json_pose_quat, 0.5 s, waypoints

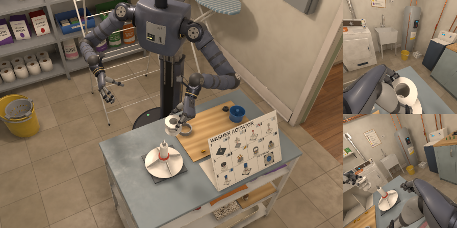R 503 -34 290, -11 88 -47, 99 13 0, 96, tips 15 -12 123, 21 106 124, 4 106 125, -13 107 122, -28 104 102. L 581 335 317, 42 -48 -77, -75 -66 1, 55, tips 15 2 124, 15 -91 127, 6 -45 62, -10 -43 56, -22 -42 51. Base. Camera 1506 731 1455, -62 -28 -73, -43 90 2
{"right": {"position": [0.503, -0.034, 0.290], "rotation": [0.387, -0.565, -0.644, -0.340], "gripper": 0.096, "thumb": [0.015, -0.012, 0.123], "index": [0.021, 0.106, 0.124], "middle": [0.004, 0.106, 0.125], "ring": [-0.013, 0.107, 0.122], "little": [-0.028, 0.104, 0.102]}, "left": {"position": [0.581, 0.335, 0.317], "rotation": [0.142, 0.859, -0.386, 0.306], "gripper": 0.055, "thumb": [0.015, 0.002, 0.124], "index": [0.015, -0.091, 0.127], "middle": [0.006, -0.045, 0.062], "ring": [-0.010, -0.043, 0.056], "little": [-0.022, -0.042, 0.051]}, "base": [0.000, 0.000, 0.000]}

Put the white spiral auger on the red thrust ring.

{"left": {"position": [0.630, 0.307, 0.307], "rotation": [0.146, 0.848, -0.409, 0.303], "gripper": 0.040, "thumb": [0.017, -0.031, 0.123], "index": [0.016, -0.068, 0.127], "middle": [0.006, -0.044, 0.063], "little": [-0.021, -0.041, 0.051]}}
